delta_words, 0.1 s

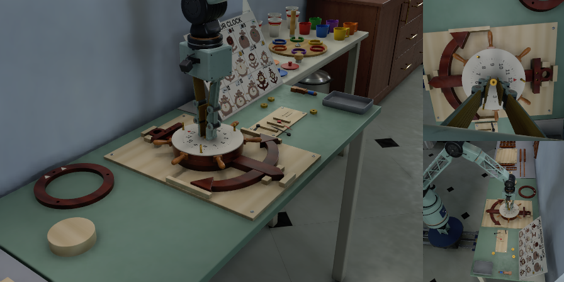R -20 578 1177, 0 100 0, -66 0 75, 20. Base. Camera 657, -1 46 89, 100 1 0

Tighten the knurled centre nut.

R down 1 cw 20 close 4 B500500500
